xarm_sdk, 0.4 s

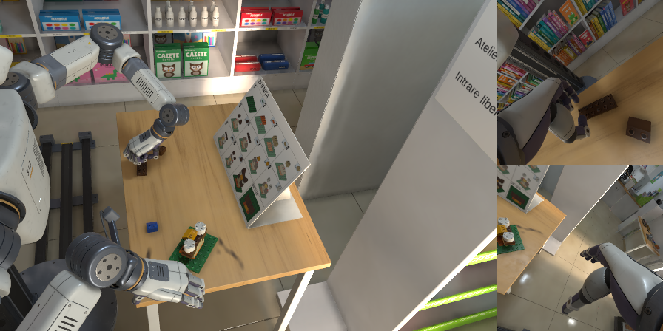R 390 -345 267, 0 0 -100, 100 0 0, 96, tips 15 -12 123, 21 106 124, 4 106 125, -13 107 122, -28 104 102. L 374 240 42, 0 -1 -100, 100 4 0, 16, tips 17 -25 106, 17 -69 108, 6 -43 74, -10 -40 66, -22 -39 60. Base. Camera 364 -708 1035, 26 64 -72, 96 -25 12
right.set_servo_cartesian([389.6, -345.0, 266.5, 180.0, -0.1, 90.0])
right.set_gripper_position(850)
right.move_thumb(15.0, -12.0, 123.1)
right.move_index(21.1, 105.6, 124.2)
right.move_middle(4.0, 106.3, 125.3)
right.move_ring(-12.5, 106.7, 121.6)
right.move_little(-28.1, 104.4, 102.2)
left.set_servo_cartesian([374.0, 239.8, 42.1, -179.8, 0.6, 92.1])
left.set_gripper_position(141)
left.move_thumb(16.8, -25.2, 106.4)
left.move_index(16.9, -69.0, 108.1)
left.move_middle(6.4, -43.2, 73.7)
left.move_ring(-9.9, -40.5, 66.0)
left.move_little(-21.5, -38.8, 59.7)
base.move(0.0, 0.0, 0.0)

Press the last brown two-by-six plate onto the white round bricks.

right.set_servo_cartesian([390.1, -345.4, 266.8, 180.0, -0.1, 90.0])
left.set_servo_cartesian([370.7, 255.3, 28.5, -180.0, 0.3, 85.5])
left.set_gripper_position(142)
left.move_thumb(16.8, -24.5, 106.7)
left.move_index(16.8, -69.0, 108.0)
left.move_middle(6.5, -43.8, 72.9)
left.move_ring(-9.9, -40.3, 65.4)
left.move_little(-21.3, -38.7, 59.7)
base.move(0.0, -0.1, 0.0)
